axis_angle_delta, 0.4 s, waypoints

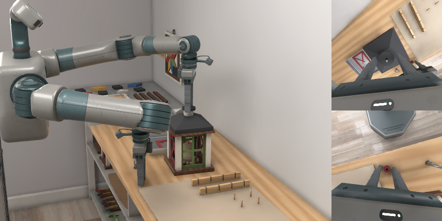R 471 -132 19, 0 -1 -100, 34 94 -1, 40. L 704 -11 267, 0 0 -100, -40 -92 0, 76. Base. Camera 89 -1940 918, 25 92 -31, 97 -26 -1

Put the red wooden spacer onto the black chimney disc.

right position: 0.0 0.0 -0.8; rotation: -0.45 -0.89 0.04 0.1
left position: 0.0 0.0 0.0; rotation: -0.60 -0.80 0.04 0.1
base: 0.0 0.0 0.0
